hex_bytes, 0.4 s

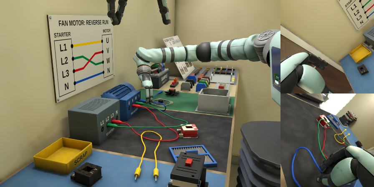R 32 339 1085, 0 100 0, 8 0 -100, 7, tips 13 28 105, 20 48 106, 6 46 106. L 1 -1 498, 0 100 0, 99 0 -17, 80, tips 13 6 104, 18 -86 105, 3 -86 105. Base. Camera 391, 0 27 96, 100 1 0

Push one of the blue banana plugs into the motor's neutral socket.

7BB7E87FB800800800FFF8168D77B07EC7A17D97F47937C4800800800800800800034800800800800800800800800800800800800
